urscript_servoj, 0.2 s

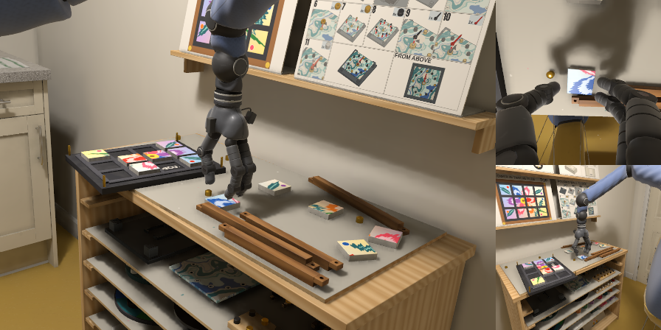R joints 120 42 -135 119 -58 8 -94, 660 -273 65, -1 1 -100, -26 -96 -1, 64, tips 0 -44 176, 15 43 178, -15 42 178. Torso joints 640. Base. Camera -246 -902 493, 80 50 -33, 55 -83 7
servoj([2.0917, 0.7245, -2.3631, 2.0777, -1.0185, 0.1458, -1.6370])
rq_move(147)
set_thumb([0.000, -0.044, 0.176])
set_index([0.015, 0.043, 0.178])
set_middle([-0.015, 0.042, 0.178])
set_torso([0.640])
set_base([0.000, 0.000, 0.0000])

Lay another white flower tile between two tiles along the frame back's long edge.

servoj([2.0697, 0.7441, -2.3258, 2.0758, -1.0580, 0.1355, -1.6375])
rq_move(146)
set_thumb([0.000, -0.045, 0.176])
set_middle([-0.015, 0.043, 0.178])
set_base([0.000, 0.000, -0.0002])
